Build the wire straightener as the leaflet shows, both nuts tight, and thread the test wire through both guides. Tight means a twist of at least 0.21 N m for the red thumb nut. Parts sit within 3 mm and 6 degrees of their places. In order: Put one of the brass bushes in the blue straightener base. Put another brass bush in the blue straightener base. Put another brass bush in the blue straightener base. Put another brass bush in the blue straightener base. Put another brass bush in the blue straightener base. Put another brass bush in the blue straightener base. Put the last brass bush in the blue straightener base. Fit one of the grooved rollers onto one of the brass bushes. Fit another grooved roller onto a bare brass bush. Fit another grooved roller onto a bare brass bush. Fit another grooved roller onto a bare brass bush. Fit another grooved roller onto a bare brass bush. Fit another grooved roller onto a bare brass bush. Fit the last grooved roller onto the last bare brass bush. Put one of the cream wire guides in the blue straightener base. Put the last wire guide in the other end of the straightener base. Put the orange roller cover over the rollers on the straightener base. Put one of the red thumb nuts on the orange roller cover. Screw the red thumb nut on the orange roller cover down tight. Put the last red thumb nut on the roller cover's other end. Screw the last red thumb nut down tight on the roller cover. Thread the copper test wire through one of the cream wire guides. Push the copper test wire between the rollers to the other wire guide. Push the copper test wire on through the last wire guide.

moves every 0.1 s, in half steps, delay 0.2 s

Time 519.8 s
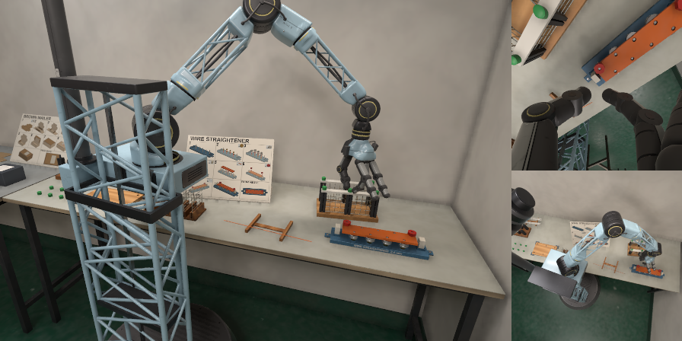C521 R582610507495600496554500416016t500479676i530623659m500518678r470625657e498468523

R500500502
hold
R498500500500498500500
R482500505500484500500
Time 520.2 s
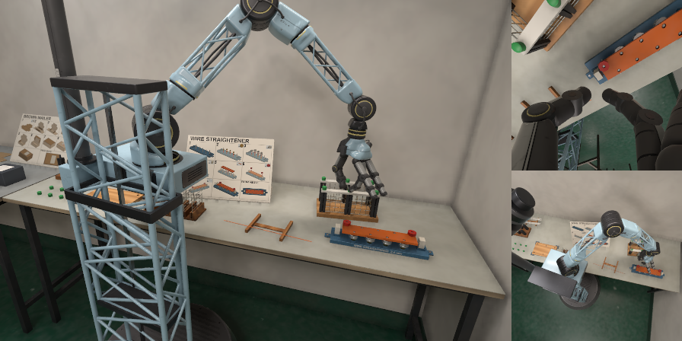C521 R580610508494600496559500420016t500479676i530623659m500518678r470625657e496466522

R467500512500470500500
R457498515498464502500
R457498515498464502500
R459500515498464500500
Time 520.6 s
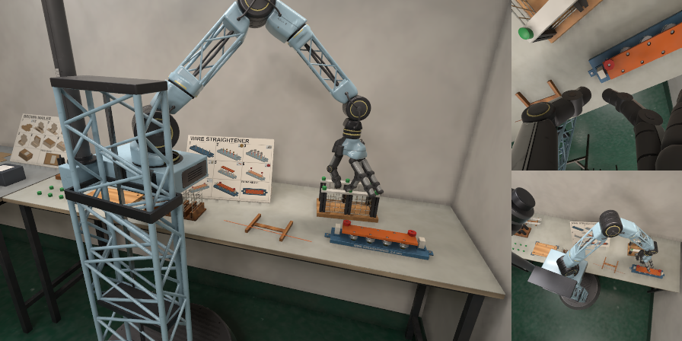C521 R574610510495600494574500432016t500479676i530623659m500518678r470625657e493463522

R459500515500462500500
R457500515498462502500
R459500515498462502500
R459500517498464502500
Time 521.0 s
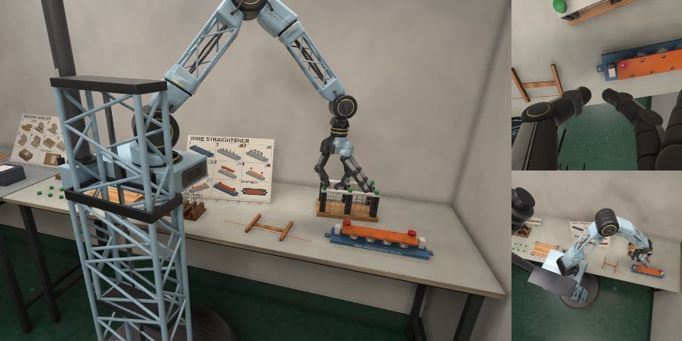C521 R565610513497600492590500456016t500479676i530623659m500518678r470625657e487458520

R459498515498464500500
R457500515498462500500
R457500515500462500500
R457500515500464502500
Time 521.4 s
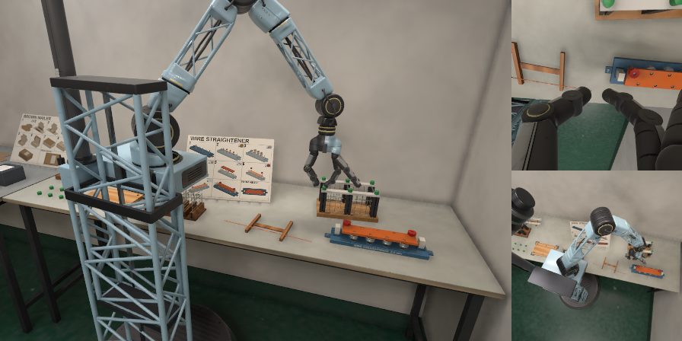C521 R555610516499599490599499483016t500479676i530623659m500518678r470625657e481454519

R457498515498464502500
R457500515498464500500
R455500515498462500500
R455504515498462500500
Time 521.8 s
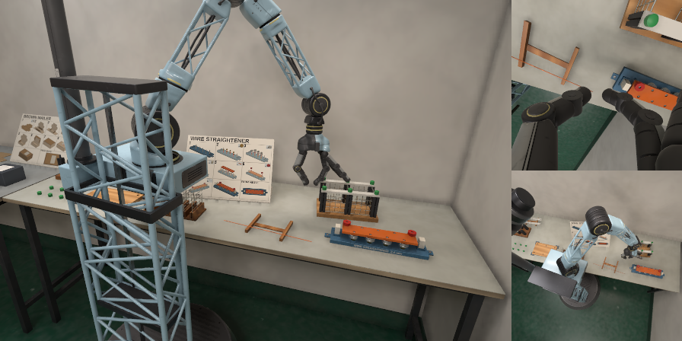C521 R546610519502599489599500512016t500479676i530623659m500518678r470625657e475450518

R457510515498464500500
R459518515500464500500
R465526512500464500500
R474534508498464500500
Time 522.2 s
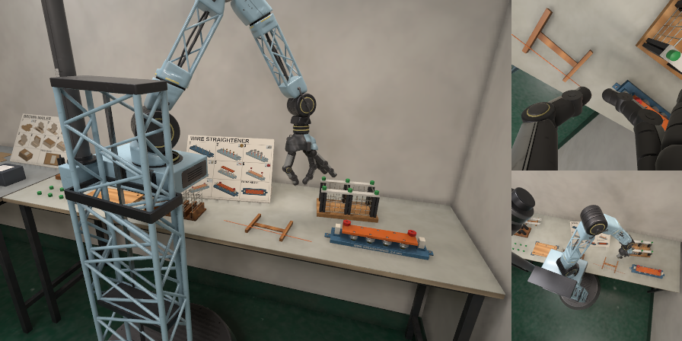C521 R537612522505599489592500539016t500479676i530623659m500518678r470625657e470447517

R484542505498462500500
R492548503500462500500
R498550500500464500500
R500552500500464498500
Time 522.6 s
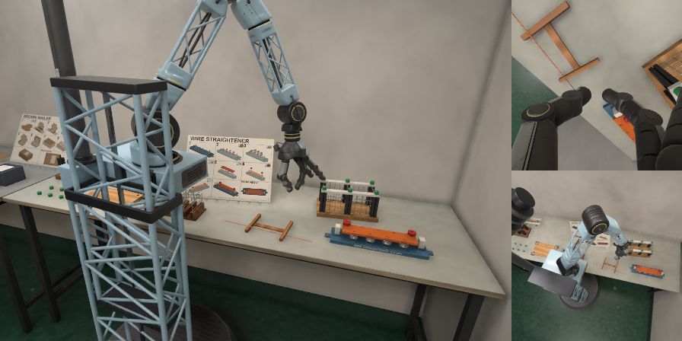C521 R533621524508599490577500564016t500479676i530623659m500518678r470625657e475450518

R500552502500462498500
R498552498500464498500
R500552498500470498500
R500552500500482500500
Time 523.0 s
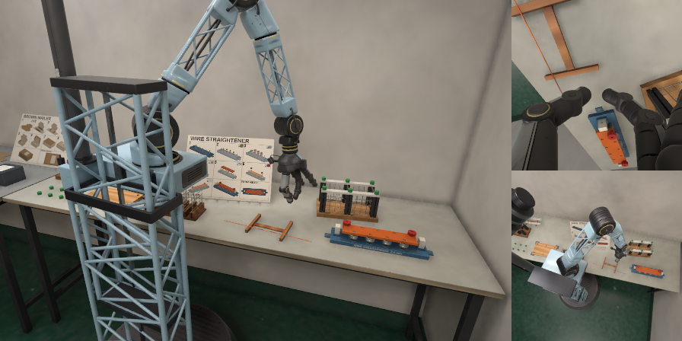C521 R533633524511599492556500583016t500479676i530623659m500518678r470625657e484456520

R500546500
R500526498
R500508500
hold
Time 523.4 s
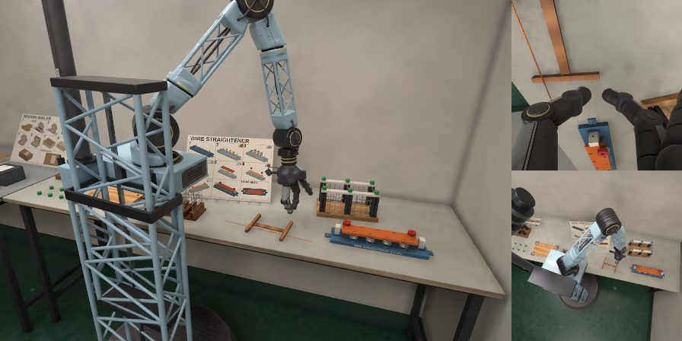C521 R533642524511599493549500587016t500479676i530623659m500518678r470625657e491463524

hold
hold
hold
R500498498 B496500503
B485500508
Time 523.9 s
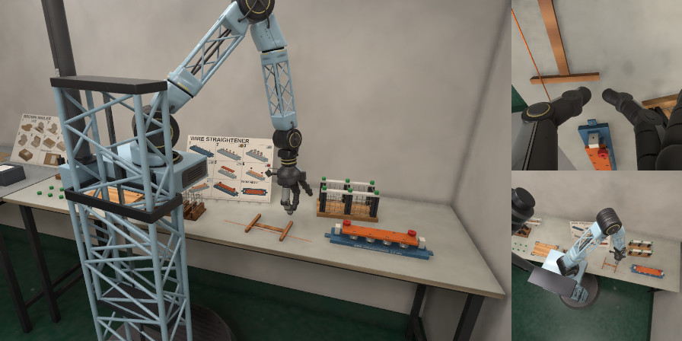C521 R533642524512599493549500587016t500479676i530623659m500518678r470625657e491463524

B470500515
B457499520
R498500498 B449499524
R498500502 B446499525
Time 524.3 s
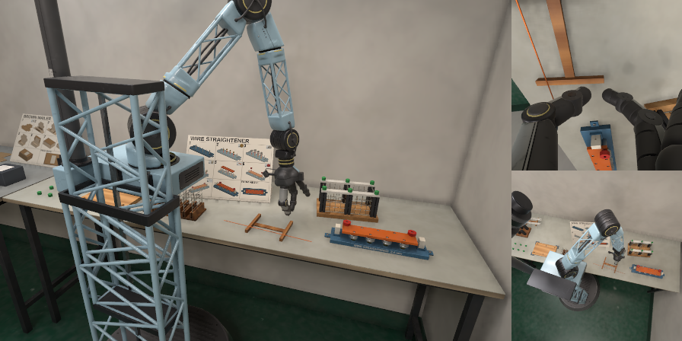C521 R528642520512599494546500589016t500479676i530623659m500518678r470625657e485462517

B449499525
B457499522
B469500515
R502502500 B485500506
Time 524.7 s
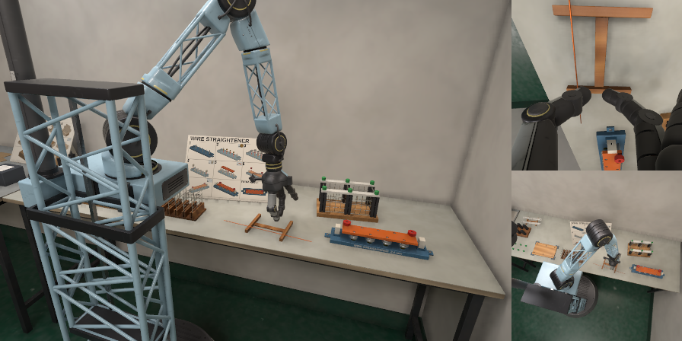C521 R516642508512599495539500592016t500479676i530623659m500518678r470625657e474462502

hold
hold
hold
hold
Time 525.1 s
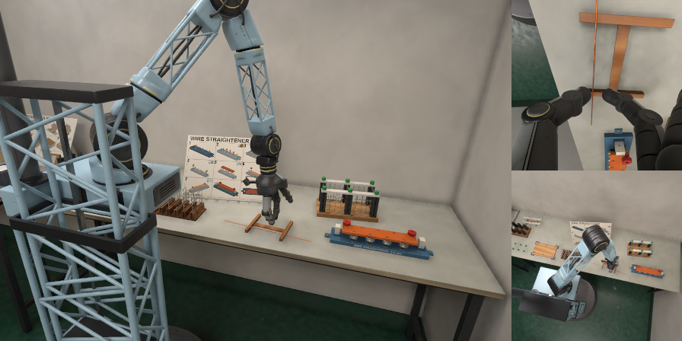C521 R513642504512599495538500593016t500479676i530623659m500518678r470625657e472463499

hold
R482502503
R462504506
R449512511
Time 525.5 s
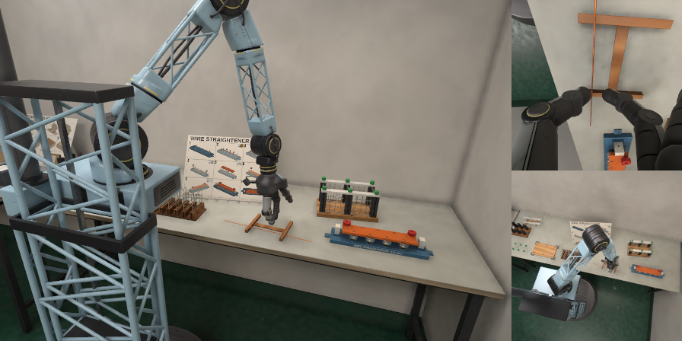C521 R513642504512599495538500593016t500479676i530623659m500518678r470625657e472462500

R447524511
R462532508
R482530503
R494518498
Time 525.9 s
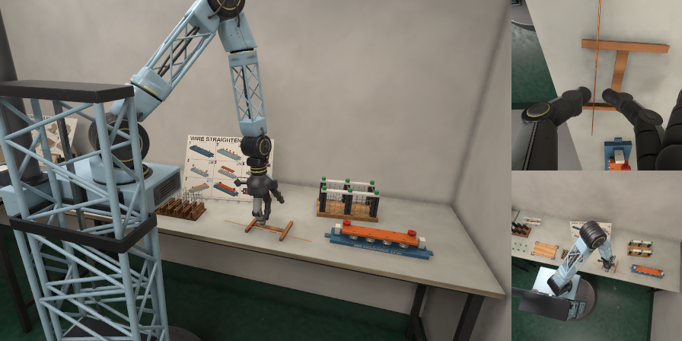C521 R503645506513599495538500593016t500479676i530623659m500518678r470625657e469464507

R498506498
hold
hold
R500514502500502500500t500501500i500502498m500498500
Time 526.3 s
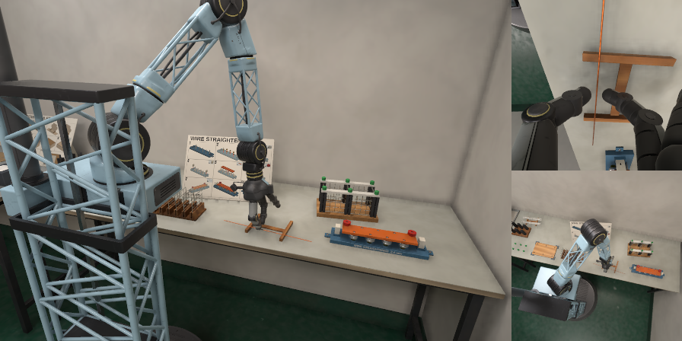C521 R501649507513599495537500593016t500479676i530623659m500518678r470625657e470467511

R500528502t500505500m500495500
R500530502m500495500
R500524500t500505500m500495500
R500512500t500505500m500495500
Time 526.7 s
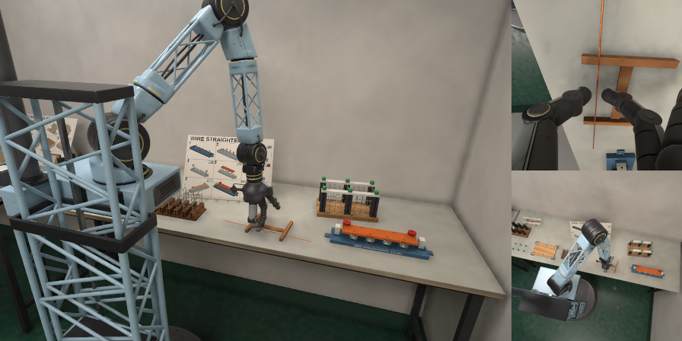C521 R501653507512599495538500592011t500482676i530622659m500516678r470625657e473471515

Rt500505500m500495500
Rt500504500m500495500
Rt500499500m500499499
R500500500t500502499i500502498m500495497r500498501
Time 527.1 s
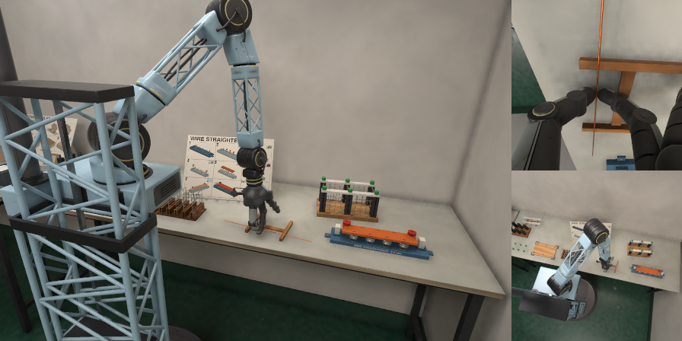C521 R501655507512599495538500592001t500487676i530622659m500511678r470625657e473473516

Rt500505497i500498501m500490495r500494505
Rt500507497i500494505m500489495r500493506
Ri500492506m500490496r500492506
Ri500494504r500492506
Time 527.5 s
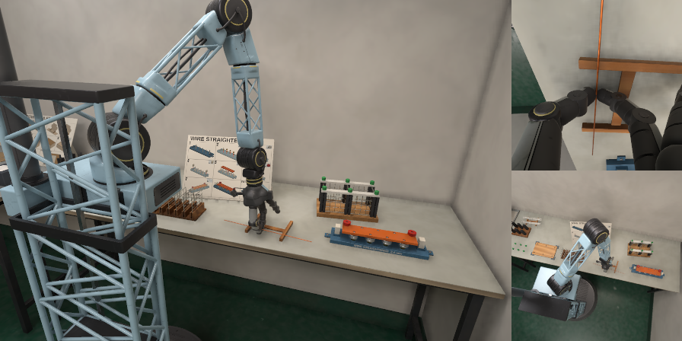C521 R501655507512599495538500592000t500487675i530618663m500509677r470621660e473473516

R500498500i500496503r500492506
R502488502r500492505
R506476504500498500500i500501499r500492505
R525466514500494500500r500492505
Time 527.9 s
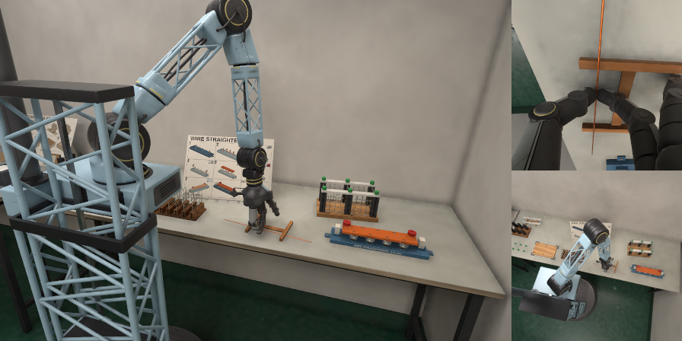C521 R501655507512599495538500592000t500488675i530607671m500509677r470611667e473472515

R546466527500492500500r500492505
R561480538500490500500i500497502r500492504
R569492542500488500500i500495503
R558500536500492500500
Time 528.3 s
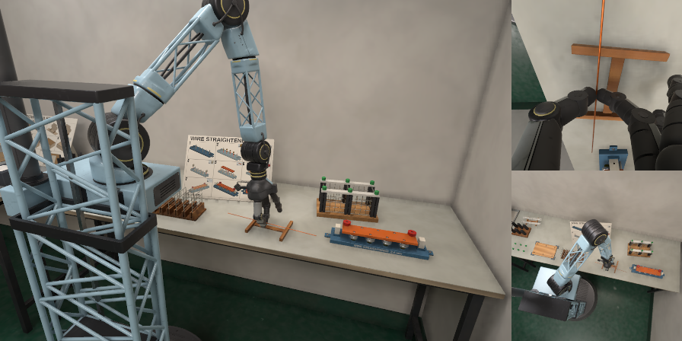C521 R508648511513599495534500594000t500488675i530608670m500508677r470601674e472468509

R540504526500494500500i500498501r500497501
R519504513i500498501
hold
R500500500502500498500
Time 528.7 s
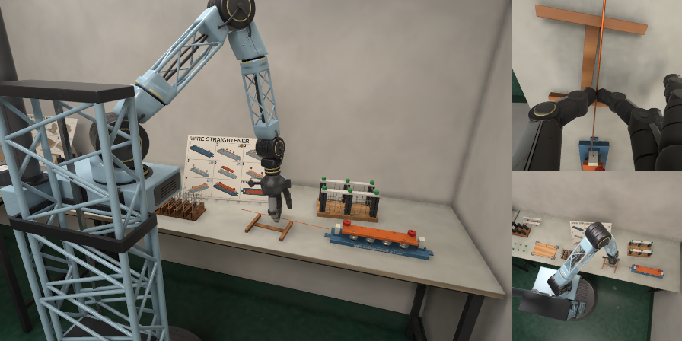C521 R519649518513599496528501596000t500488675i530603673m500509677r470596676e477470507

hold
Ri500498501
hold
R504500496500500498500
